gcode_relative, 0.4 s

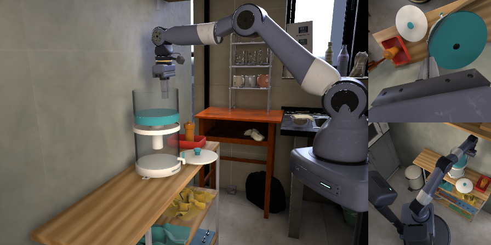R 499 -437 276, -1 0 -100, 59 81 0, 3. Camera 700 649 424, -24 -94 -23, -97 25 -2

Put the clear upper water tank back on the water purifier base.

G91 G1 X-0.4 Y0.2 Z-11.2 A0.2 B-0.1 C0.0 S0.0
